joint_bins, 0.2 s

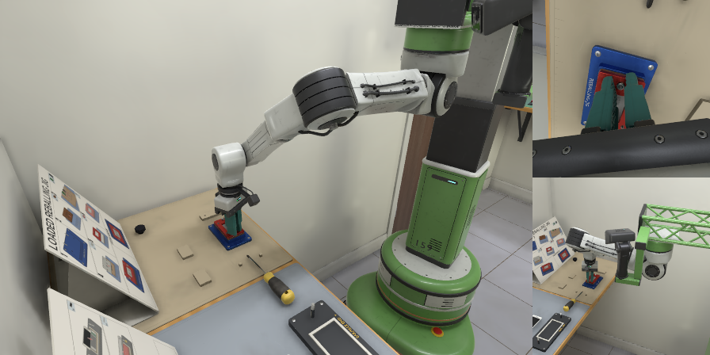R joints 2 101 126 108 90 53 149, 719 -322 46, 0 0 -100, 97 25 0, 14. Torso joints 473. Base. Camera 1189 316 630, -61 -64 -47, -71 70 -3

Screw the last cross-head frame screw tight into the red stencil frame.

128 129 128 129 128 128 128 38 128 128 128 128
